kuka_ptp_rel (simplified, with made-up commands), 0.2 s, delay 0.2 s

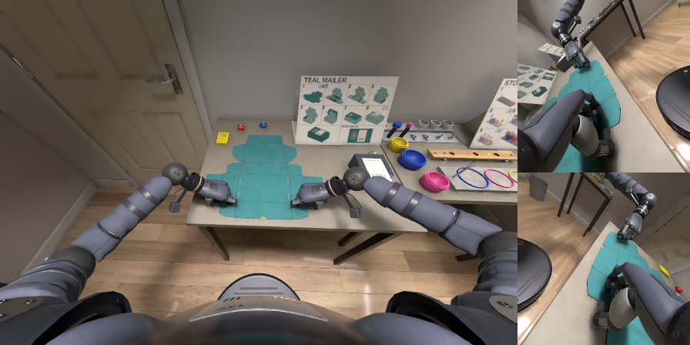R joints 36 56 -61 104 97 -52 -61, 414 -169 -2, 0 12 -99, 5 99 12, 16, tips 17 25 106, 18 69 107, 6 43 74, -10 40 66, -22 39 60. L joints 23 40 -38 101 82 -71 -61, 425 132 -2, 0 -12 -99, 3 99 -12, 16, tips 17 -25 106, 18 -69 107, 6 -43 74, -10 -40 66, -22 -39 60. Torso joints 703. Base. Head 0 53. Camera 123 0 606, 61 0 -80, 0 -100 0

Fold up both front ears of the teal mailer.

R: PTP_REL {A1 0.54, A2 0.49, A3 0.27, A4 1.32, A5 -0.22, A6 -0.41, A7 1.37}
R: GRIP(16.9)
L: PTP_REL {A1 0.44, A2 0.36, A3 0.28, A4 1.29, A5 0.30, A6 -0.59, A7 1.03}
L: GRIP(17.0)
